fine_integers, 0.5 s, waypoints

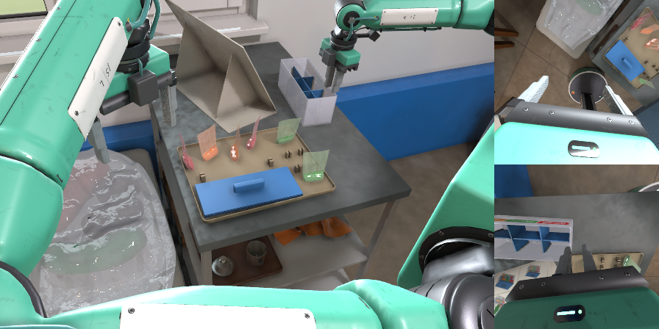R 569 -388 950, 1 0 -100, -94 34 -1, 21. L 538 266 1160, 0 0 -100, 0 -100 0, 110. Base. Camera 128 510 1530, 46 -57 -68, -75 -66 5
56870,-38818,95012,-17953,25664,-98,2147,53810,26633,115961,-31404,-10,40,11000,0,0,0

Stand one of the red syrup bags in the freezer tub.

53456,-27916,94149,-21887,22472,17,2172,53843,26660,115930,-31406,-8,22,11000,4,6,-2
